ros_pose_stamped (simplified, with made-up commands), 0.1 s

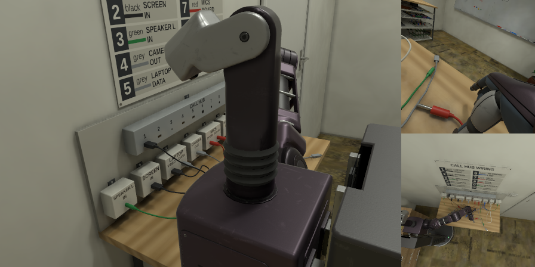R 230 -605 915, 6 -34 -94, -98 -18 1, 60, tips 12 -10 103, 12 89 104, 5 37 62, -8 34 56, -18 32 50. Base. Camera -82 302 1422, 51 -76 -40, -84 -54 -5
pose: {position: {x: 0.2296, y: -0.6046, z: 0.9154}, orientation: {x: 0.757, y: -0.630, z: 0.131, w: 0.113}}
gripper: {position: 0.0602}
thumb: {thumb_x: 0.0125, thumb_y: -0.0102, thumb_z: 0.1033}
index: {index_x: 0.0122, index_y: 0.0888, index_z: 0.1038}
middle: {middle_x: 0.0054, middle_y: 0.0366, middle_z: 0.0621}
ring: {ring_x: -0.0082, ring_y: 0.0337, ring_z: 0.0555}
little: {little_x: -0.0178, little_y: 0.0324, little_z: 0.0502}
base: {forward: 0.0000, left: 0.0000, turn_left: 0.000}

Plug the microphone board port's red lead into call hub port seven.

pose: {position: {x: 0.2303, y: -0.6078, z: 0.9108}, orientation: {x: 0.764, y: -0.620, z: 0.141, w: 0.113}}
gripper: {position: 0.0443}
thumb: {thumb_x: 0.0125, thumb_y: 0.0019, thumb_z: 0.1003}
index: {index_x: 0.0122, index_y: 0.0768, index_z: 0.1008}
middle: {middle_x: 0.0054, middle_y: 0.0366, middle_z: 0.0622}
ring: {ring_x: -0.0083, ring_y: 0.0338, ring_z: 0.0551}
little: {little_x: -0.0176, little_y: 0.0324, little_z: 0.0502}
base: {forward: 0.0000, left: -0.0002, turn_left: 0.000}
